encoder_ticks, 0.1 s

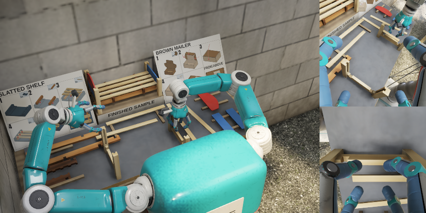R joints 95 42 -65 110 102 -97 134, 384 -84 135, -1 0 -100, 71 -71 0, 45, tips 0 -29 123, 29 0 123, 0 30 123, -29 0 123. L joints -51 109 84 106 -28 66 -69, 373 303 353, 31 -77 -56, -25 -63 73, 110, tips 0 62 123, 61 0 123, 0 -61 123, -61 0 123. Torso joints 344. Base. Camera -669 468 1293, 69 -30 -66, -41 -91 -2
3132,2528,1312,3300,3206,947,3572,45,0,-29,123,29,0,123,0,30,123,-29,0,123,1463,3290,3007,3253,1734,2798,1261,110,0,62,123,61,0,123,0,-61,123,-61,0,123,344,0,0,2048

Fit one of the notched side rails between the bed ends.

3132,2528,1312,3300,3205,947,3571,45,0,-30,123,30,0,123,0,30,123,-29,0,123,1579,3280,2896,3256,1713,2814,1285,110,0,62,123,62,0,123,0,-62,123,-62,0,123,344,0,0,2048
